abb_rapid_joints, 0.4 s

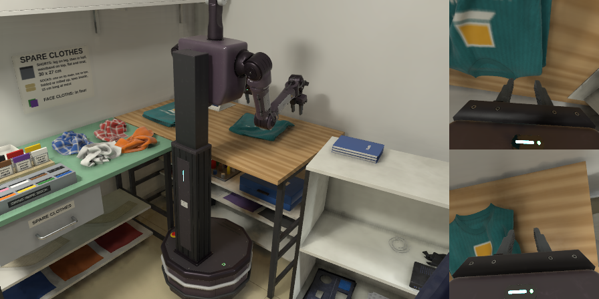R joints 19 -3 -4 93 -11 -92 19, 600 -160 931, 34 5 -94, -5 -100 -7, 41. L joints 24 -3 0 87 -70 -95 77, 580 146 921, 33 3 -94, -13 99 -1, 43. Torso joints 789. Base. Camera -1253 -1132 1661, 70 57 -43, 64 -77 2
T_ROB_R: MoveAbsJ [19.1,-3.1,-3.8,92.8,-10.6,-92.0,18.6], vmax, fine, tool0;
T_ROB_R: g_MoveTo 40.6;
T_ROB_L: MoveAbsJ [24.3,-2.6,0.0,86.7,-69.7,-94.8,77.0], vmax, fine, tool0;
T_ROB_L: g_MoveTo 43.4;
Set_torso [788.6];
Set_base [0.0,0.0,0.0];

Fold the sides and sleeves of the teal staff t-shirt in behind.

T_ROB_R: MoveAbsJ [23.5,-2.7,-9.1,84.2,-14.0,-87.6,14.6], vmax, fine, tool0;
T_ROB_L: MoveAbsJ [22.8,1.9,3.4,87.8,-69.6,-91.1,75.4], vmax, fine, tool0;
T_ROB_L: g_MoveTo 42.9;
